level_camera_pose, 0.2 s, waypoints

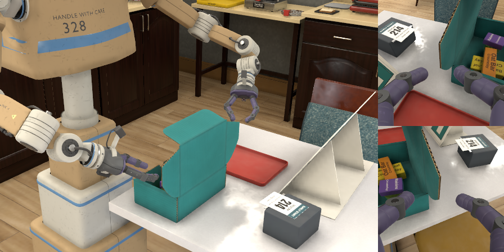R -91 608 1038, 77 49 40, 48 -3 -88, 48, tips 0 -39 146, 0 25 146. L 176 611 1396, -18 47 -87, -98 0 20, 30, tips 0 23 146, 0 -23 147. Base. Camera 816, 1 42 91, 100 -2 0
R477652509577549540548497412048t500500500i500500500 L544653599482547413402500520030t500500500i500500500 B500500500

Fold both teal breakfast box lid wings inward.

R477653509578547542548500412034t500512500i500497500 Li500499500
